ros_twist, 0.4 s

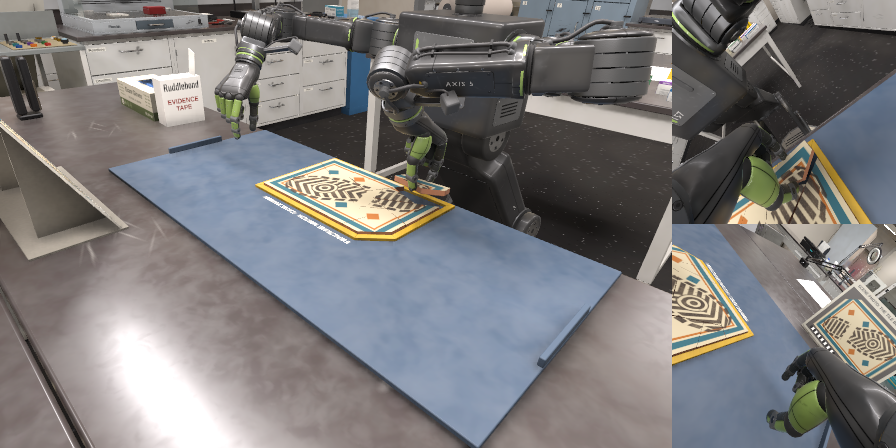R 483 -215 83, 1 0 -100, 88 48 1, 30, tips 15 15 125, 15 78 125, 6 44 74, -10 40 66, -22 39 60. L 332 175 59, 6 1 -100, 100 6 6, 20, tips 15 -22 124, 15 -70 126, 6 -45 63, -10 -42 56, -22 -42 51. Base. Camera 951 663 399, -56 -66 -49, -77 63 2

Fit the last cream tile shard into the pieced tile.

right_twist: {linear: {x: 0.000, y: 0.000, z: 0.000}, angular: {x: 0.00, y: 0.00, z: 0.00}}
right_gripper: {position: 0.030}
right_thumb: {thumb_x: 0.000, thumb_y: 0.000, thumb_z: 0.000}
right_index: {index_x: 0.000, index_y: 0.000, index_z: 0.000}
right_middle: {middle_x: 0.000, middle_y: 0.000, middle_z: 0.000}
right_ring: {ring_x: 0.000, ring_y: 0.000, ring_z: 0.000}
right_little: {little_x: 0.000, little_y: 0.000, little_z: 0.000}
left_twist: {linear: {x: -0.009, y: -0.013, z: -0.032}, angular: {x: 0.00, y: 0.00, z: -0.29}}
left_gripper: {position: 0.005}
left_thumb: {thumb_x: 0.000, thumb_y: 0.000, thumb_z: 0.000}
left_index: {index_x: 0.000, index_y: 0.000, index_z: 0.000}
left_middle: {middle_x: 0.000, middle_y: 0.000, middle_z: 0.000}
left_ring: {ring_x: 0.000, ring_y: 0.000, ring_z: 0.000}
left_little: {little_x: 0.000, little_y: 0.000, little_z: 0.000}
cmd_vel: {linear: {x: 0.000, y: 0.000}, angular: {z: 0.000}}
